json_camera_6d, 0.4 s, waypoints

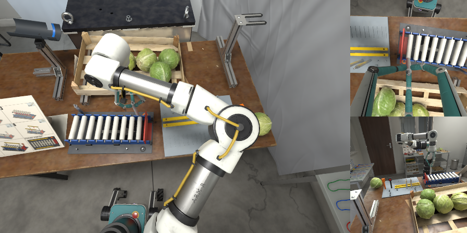R -180 -53 719, -4 41 91, -93 -35 12, 10, tips 0 -12 197, 10 6 198, -9 6 198. Base. Camera 868, 3 -41 -91
{"arm": {"position": [-0.180, -0.053, 0.719], "rotation": [-0.373, 0.840, -0.394, -0.927, -0.354, 0.124], "gripper": 0.010, "thumb": [0.000, -0.012, 0.197], "index": [0.010, 0.006, 0.198], "middle": [-0.009, 0.006, 0.198]}, "base": [0.000, 0.000, 0.000]}

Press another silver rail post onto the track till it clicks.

{"arm": {"position": [-0.284, -0.010, 0.696], "rotation": [-0.362, 0.842, -0.400, -0.931, -0.349, 0.107], "gripper": 0.027, "thumb": [0.000, 0.012, 0.188], "index": [-0.020, -0.013, 0.182], "middle": [0.020, -0.013, 0.182]}, "base": [0.000, 0.000, 0.000]}
